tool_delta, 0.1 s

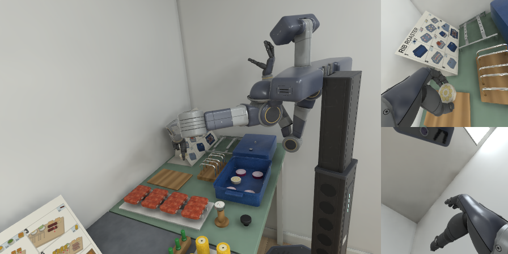R 358 64 1280, -54 -74 40, 66 -67 -34, 96, tips 15 -12 123, 21 106 124, 4 106 125, -13 107 122, -28 104 102. L -112 552 1134, -1 100 0, 2 0 -100, 45, tips 15 -13 125, 24 -74 126, 6 -73 125, -10 -43 56, -22 -42 51. Base. Camera 694, -4 33 94, 99 13 0

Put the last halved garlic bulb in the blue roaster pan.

R500500500500500500500t500500500i500500500r500500500 L541521499500501518485t501485498i499507499m501509498r500500500l501501501 B500500500
